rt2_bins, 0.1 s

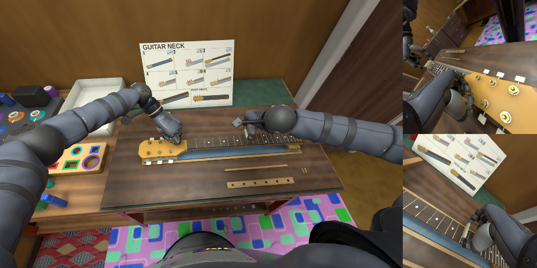R 478 -242 969, 0 1 -100, 100 -7 0, 24, tips 15 19 124, 15 72 126, 6 44 63, -10 43 56, -22 42 51. L 524 48 905, -1 -2 -100, 65 76 -2, 3, tips 18 -33 107, 19 -60 108, 6 -43 74, -10 -40 66, -21 -39 59. Base. Head -9 54. Camera 123 -11 1493, 58 -9 -81, -16 -99 0

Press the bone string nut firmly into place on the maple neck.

0 128 128 128 128 128 128 231 128 128 128 128 128 128 128 128 128 128 128 128 128 128 128 128 128 128 128 128 128 246 128 130 129 128 129 128 128 128 128 128 128 128 128 128 128 128 128 128 128 128
